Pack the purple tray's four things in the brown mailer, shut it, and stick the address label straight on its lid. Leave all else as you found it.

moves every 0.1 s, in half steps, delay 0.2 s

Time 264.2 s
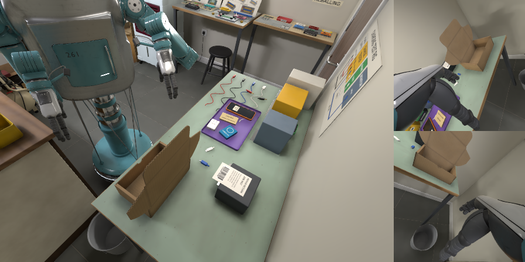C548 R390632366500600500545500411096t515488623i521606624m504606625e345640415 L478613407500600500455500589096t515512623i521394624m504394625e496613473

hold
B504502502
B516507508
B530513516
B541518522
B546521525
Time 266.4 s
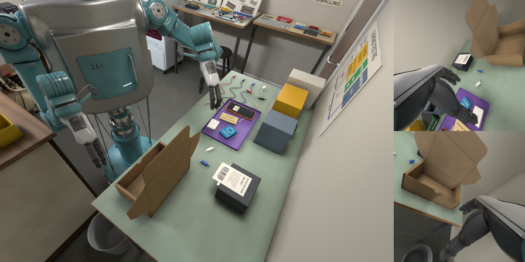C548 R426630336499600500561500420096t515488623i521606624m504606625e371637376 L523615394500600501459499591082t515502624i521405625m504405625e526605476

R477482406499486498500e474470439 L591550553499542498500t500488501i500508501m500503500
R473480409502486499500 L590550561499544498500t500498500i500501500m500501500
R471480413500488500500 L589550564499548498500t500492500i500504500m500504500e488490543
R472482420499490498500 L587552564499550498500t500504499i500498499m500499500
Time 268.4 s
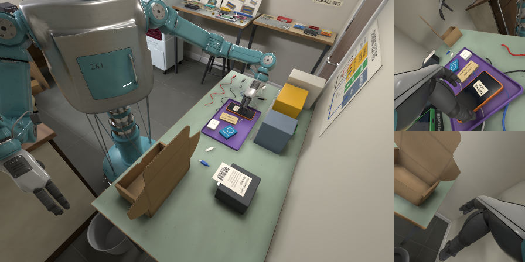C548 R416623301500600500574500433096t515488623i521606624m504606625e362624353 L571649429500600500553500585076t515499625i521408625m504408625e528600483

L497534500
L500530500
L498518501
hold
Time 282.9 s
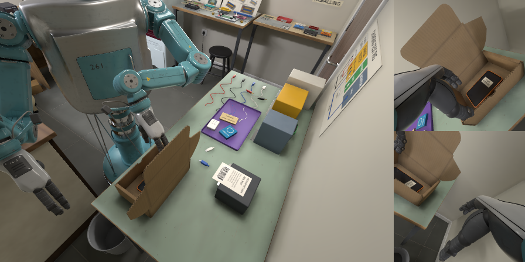C548 R416623301500600500574500433096t515488623i521606624m504606625e362625353 L474630349500600499425501566064t515493624i521414625m504414625e509592415

L588510586503540500500e582490645
L593516579503540500500e565488655
L597520574500540500500e547476659
L599524570500540500500e531464657
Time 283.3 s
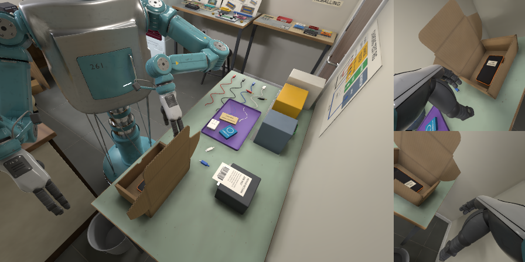C548 R416623301500600500574500433096t515488623i521606624m504606625e362624353 L489630368500600500447500585063t515493624i521414625m504414625e528591441

L599524570501540502500e513456645
L599524570501542502500e500452625
L597522571500544500500
L596520572500542500500
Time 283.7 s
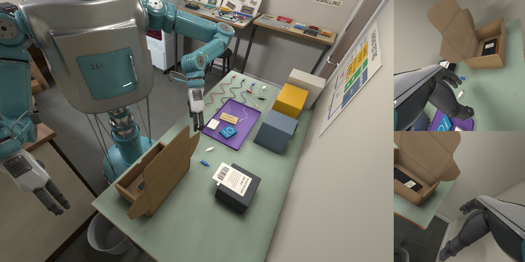C548 R416623301500600500574500433096t515488623i521606624m504606625e362624353 L510635384500600500475500597063t515493624i521414625m504414625e535584474

L596520572500542500500
L593520572500544500500
L589524570500544500500
L582528568500544500500
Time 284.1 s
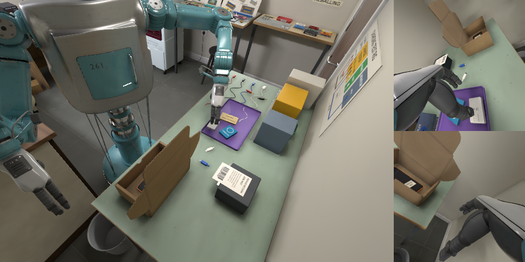C548 R416623301500600500574500433096t515488623i521606624m504606625e362624353 L531639400500600501506500600063t515493624i521414625m504414625e532575493

L561532551499540498500
L538534531499532498500
L517524515500518500500
hold
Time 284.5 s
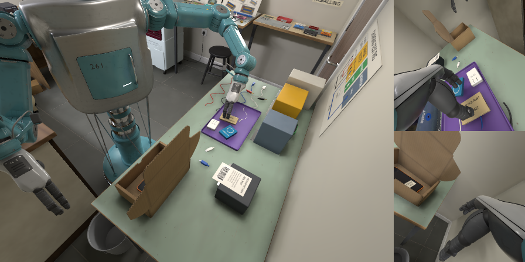C548 R416623301500600500574500433096t515488623i521606624m504606625e362624353 L548645413500600500536500593063t515493624i521414625m504414625e531575496

L500500500
hold
hold
L501520502
L502540503502500499500
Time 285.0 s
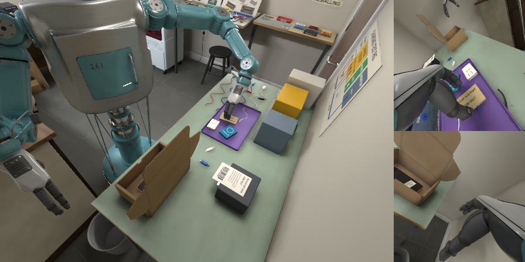C548 R416623301500600500574500433096t515488623i521606624m504606625e362624353 L550648415500600500543500590063t515493624i521414625m504414625e532577495

L502546503
L503538500
L500522500
hold
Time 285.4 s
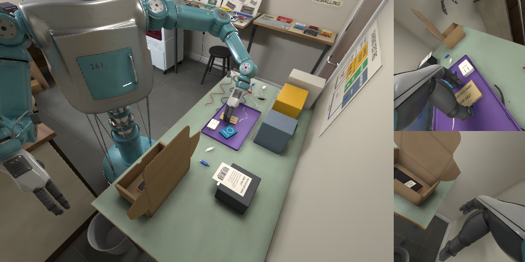C548 R416623301500600500574500433096t515488623i521606624m504606625e362624353 L551655416500600500543500590063t515493624i521414625m504414625e532579493

hold
hold
Lt500495500i500505500m500505500
hold
hold
